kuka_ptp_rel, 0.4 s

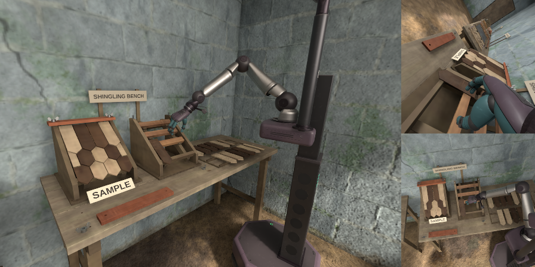R joints 1 53 43 90 -45 13 -27, 574 335 992, 34 -6 -94, 18 98 0, 63, tips 15 8 125, 24 86 125, 7 86 125, -10 40 66, -22 39 59. Torso joints 771. Base. Camera -170 1168 1264, 55 -80 -25, -82 -57 4

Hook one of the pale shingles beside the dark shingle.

PTP_REL {A1 18.71, A2 4.30, A3 14.19, A4 0.22, A5 5.57, A6 12.81, A7 -14.75}
GRIP(63.0)
